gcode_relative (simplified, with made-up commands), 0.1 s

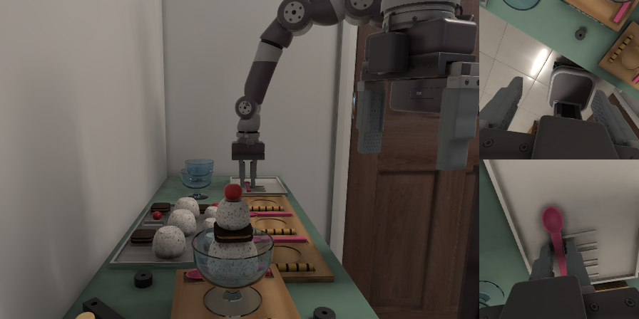R 395 -455 24, -1 0 -100, -94 35 1, 21. L 495 185 220, 0 0 -100, 0 -100 0, 94. Base. Camera 797 450 272, -38 -91 -18, -92 38 1

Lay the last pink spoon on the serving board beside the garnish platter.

T1 G91 G1 X0.3 Y0.0 Z-0.3
